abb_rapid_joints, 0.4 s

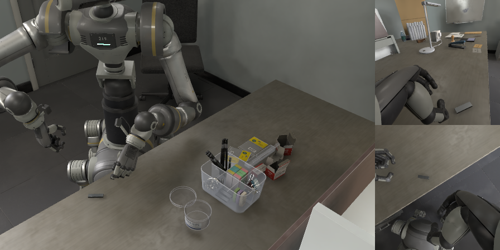R joints 82 55 -75 116 -86 76 -95, 474 -103 919, -64 55 -54, 60 -9 -80, 10, tips 14 24 90, 14 55 92, 6 37 62, -8 34 55, -18 33 50. L joints 25 24 -22 120 26 -64 47, 567 66 851, 8 -56 -83, -100 -5 -7, 14, tips 14 -21 91, 14 -58 92, 5 -36 62, -9 -34 55, -18 -33 50. Torso joints 203. Camera 1443 305 1696, -81 0 -59, -1 100 2
T_ROB_R: MoveAbsJ [82.3,54.6,-74.9,115.9,-86.2,76.2,-95.3], vmax, fine, tool0;
T_ROB_R: g_MoveTo 9.6;
T_ROB_R: Set_thumb [14.5,23.6,90.3];
T_ROB_R: Set_index [14.5,54.9,91.7];
T_ROB_R: Set_middle [5.7,36.7,62.4];
T_ROB_R: Set_ring [-8.4,33.9,55.4];
T_ROB_R: Set_little [-18.0,33.1,50.1];
T_ROB_L: MoveAbsJ [25.2,23.7,-22.0,120.3,26.4,-63.9,46.9], vmax, fine, tool0;
T_ROB_L: g_MoveTo 13.9;
T_ROB_L: Set_thumb [14.0,-20.8,90.8];
T_ROB_L: Set_index [14.0,-58.4,91.9];
T_ROB_L: Set_middle [5.1,-36.2,62.3];
T_ROB_L: Set_ring [-8.5,-34.1,55.5];
T_ROB_L: Set_little [-18.1,-32.7,50.0];
Set_torso [203.2];

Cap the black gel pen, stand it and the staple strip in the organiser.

T_ROB_R: MoveAbsJ [82.3,54.7,-74.9,115.9,-86.1,76.2,-95.4], vmax, fine, tool0;
T_ROB_R: g_MoveTo 9.9;
T_ROB_R: Set_thumb [14.1,23.7,91.0];
T_ROB_R: Set_index [15.0,55.4,91.2];
T_ROB_R: Set_middle [5.7,36.8,61.8];
T_ROB_R: Set_ring [-8.5,33.7,54.7];
T_ROB_R: Set_little [-17.8,33.2,50.1];
T_ROB_L: MoveAbsJ [26.0,19.7,-26.6,111.8,20.8,-62.5,46.1], vmax, fine, tool0;
T_ROB_L: Set_thumb [13.6,-20.7,91.0];
T_ROB_L: Set_index [13.8,-58.4,91.8];
T_ROB_L: Set_middle [5.1,-36.2,62.4];
T_ROB_L: Set_ring [-8.6,-34.1,55.0];
T_ROB_L: Set_little [-17.9,-32.7,50.1];
